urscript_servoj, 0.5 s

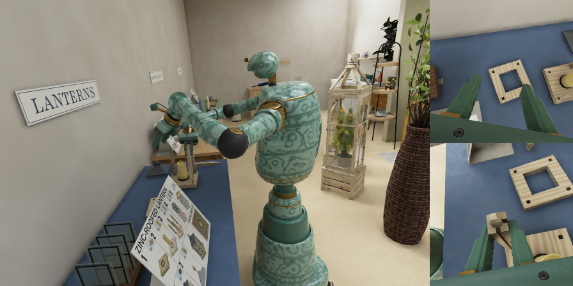R joints 80 17 -80 67 -88 77 -87, 526 33 216, -17 68 -71, 97 25 1, 21. L joints 87 76 -61 117 -129 90 4, 506 357 398, 63 -11 -77, -18 -98 -1, 52. Torso joints 376. Base. Camera 14 1182 689, 28 -90 -33, -96 -26 -10
servoj([1.3911, 0.3007, -1.4016, 1.1691, -1.5328, 1.3458, -1.5155]) # right
rq_move(206) # right
servoj([1.5246, 1.3248, -1.0642, 2.0405, -2.2545, 1.5738, 0.0656]) # left
rq_move(135) # left
set_torso([0.376])
set_base([0.000, 0.000, 0.0000])

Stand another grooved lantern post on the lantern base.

servoj([1.3822, 0.2981, -1.4041, 1.1594, -1.5323, 1.3423, -1.5257]) # right
rq_move(255) # right
servoj([1.5251, 1.3246, -1.0645, 2.0411, -2.2554, 1.5746, 0.0660]) # left
set_base([0.000, 0.000, -0.0002])
